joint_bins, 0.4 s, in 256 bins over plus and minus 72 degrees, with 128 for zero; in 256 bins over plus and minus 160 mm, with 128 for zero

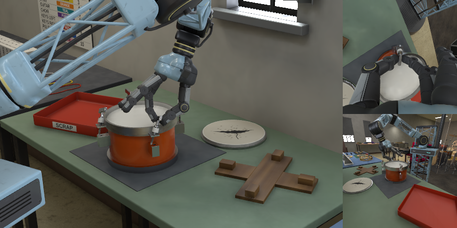R joints 50 59 63 92 -36 85 -109, 652 -96 969, -42 17 -89, -56 72 40, 4, tips 0 -14 175, 30 99 174, 0 13 177, -30 103 173. Torso joints 496. Camera -557 -877 1555, 79 49 -37, 52 -86 -3

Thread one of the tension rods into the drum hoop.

134 124 133 137 124 117 130 0 128 128 128 128 125 129 128 128 128 128 128 128 128
